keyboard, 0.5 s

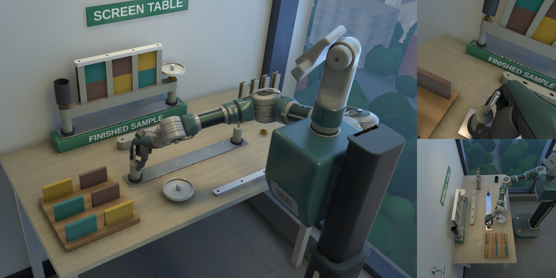R -176 1004 1228, -27 94 -19, -57 0 82, 16, tips 14 24 124, 15 67 125, 7 45 63, -10 43 56, -22 42 51. Base. Camera 1073, 4 58 81, 100 -7 0

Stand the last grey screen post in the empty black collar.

> z57 thumb -2 -49 5 index 5 53 5 middle -3 45 63 ring 1 -3 6 little -1 -1 3
